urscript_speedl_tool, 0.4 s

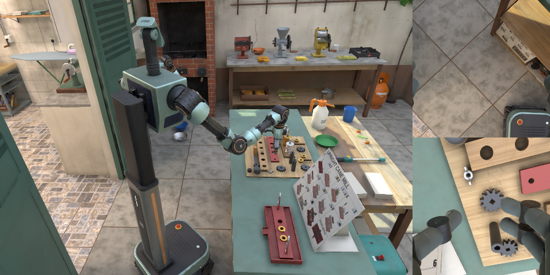R 367 931 1330, 0 100 -1, 26 0 96, 39, tips 0 -29 145, 12 27 146, -12 27 146. L -215 791 1990, 33 90 28, 65 0 -76, 126, tips 0 75 145, 12 -74 147, -12 -74 147. Base. Camera 1100, -2 53 85, 100 4 0

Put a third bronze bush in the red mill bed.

speedl(in_tool([0.002, 0.002, -0.001, 0.00, 0.00, 0.00]), a=5) # right
rq_move(176) # right
set_thumb([0.000, 0.000, 0.000]) # right
set_index([0.000, 0.000, 0.000]) # right
set_middle([0.000, 0.000, 0.000]) # right
speedl(in_tool([0.000, -0.003, 0.002, 0.00, 0.00, 0.00]), a=5) # left
rq_move(0) # left
set_thumb([0.000, 0.000, 0.000]) # left
set_index([0.000, 0.000, 0.000]) # left
set_middle([0.000, 0.000, 0.000]) # left
set_base([0.094, 0.198, 0.497])
